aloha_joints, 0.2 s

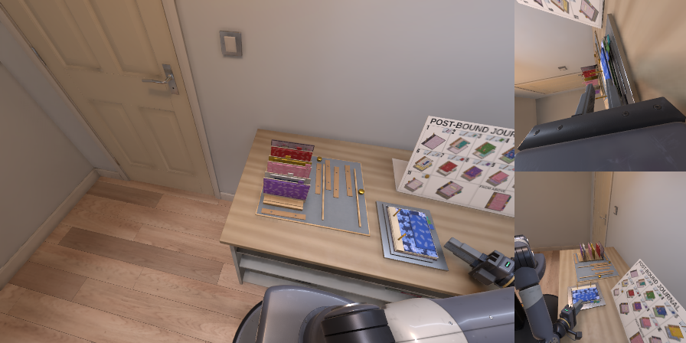R joints 69 80 55 62 103 -59, 403 -367 61, 64 75 -17, 1 -22 -98, 23. Torso joints 511. Base. Camera 15 168 732, 62 14 -77, 22 -97 0
[1.212, 1.397, 0.961, 1.086, 1.791, -1.033, 0.21, 0.511, 0.000, 0.000, 0.000]

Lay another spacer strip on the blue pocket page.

[1.191, 1.320, 0.973, 1.043, 1.760, -1.009, 0.26, 0.511, 0.000, 0.000, 0.000]
